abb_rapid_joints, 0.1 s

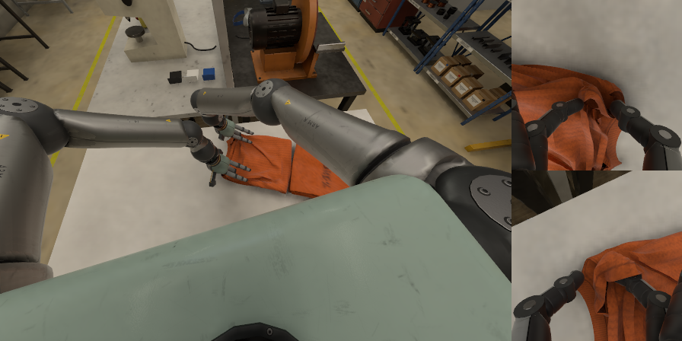R joints 78 -10 -121 37 -66 -7 -96, 665 -60 43, 25 -27 -93, -51 -85 11, 30, tips 0 -25 145, 23 101 131, 0 23 146, -23 103 129. L joints 86 15 -123 97 -44 -9 49, 473 11 42, 6 -20 -98, 49 86 -14, 30, tips 0 25 145, 23 -98 133, 0 -23 147, -23 -103 129. Torso joints 851. Base. Camera 117 -17 736, 42 -13 -90, -29 -96 0
T_ROB_R: MoveAbsJ [77.7,-10.3,-121.3,37.4,-66.2,-6.8,-95.8], vmax, fine, tool0;
T_ROB_R: g_MoveTo 30.1;
T_ROB_R: Set_thumb [0.0,-24.7,145.2];
T_ROB_R: Set_index [23.0,100.7,130.9];
T_ROB_R: Set_middle [0.0,23.1,146.5];
T_ROB_R: Set_ring [-23.0,102.6,129.2];
T_ROB_L: MoveAbsJ [86.2,15.4,-123.2,96.7,-44.4,-9.2,49.4], vmax, fine, tool0;
T_ROB_L: g_MoveTo 30.3;
T_ROB_L: Set_thumb [0.0,24.7,144.8];
T_ROB_L: Set_index [23.0,-97.7,133.4];
T_ROB_L: Set_middle [0.0,-23.2,146.6];
T_ROB_L: Set_ring [-23.0,-102.8,129.0];
Set_torso [850.7];
Set_base [0.0,0.0,0.0];

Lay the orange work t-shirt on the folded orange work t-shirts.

T_ROB_R: MoveAbsJ [77.4,-10.9,-121.6,36.3,-66.2,-6.4,-96.2], vmax, fine, tool0;
T_ROB_R: g_MoveTo 30.2;
T_ROB_R: Set_thumb [0.0,-25.2,145.1];
T_ROB_R: Set_index [23.0,104.0,127.6];
T_ROB_R: Set_middle [0.0,22.8,146.4];
T_ROB_R: Set_ring [-23.0,103.1,128.8];
T_ROB_L: MoveAbsJ [86.2,15.6,-123.3,96.6,-44.2,-9.0,49.2], vmax, fine, tool0;
T_ROB_L: g_MoveTo 30.0;
T_ROB_L: Set_thumb [0.0,24.6,144.9];
T_ROB_L: Set_index [23.0,-102.6,128.8];
T_ROB_L: Set_middle [0.0,-23.8,146.9];
T_ROB_L: Set_ring [-23.0,-103.0,128.9];
Set_base [2.4,5.1,0.0];
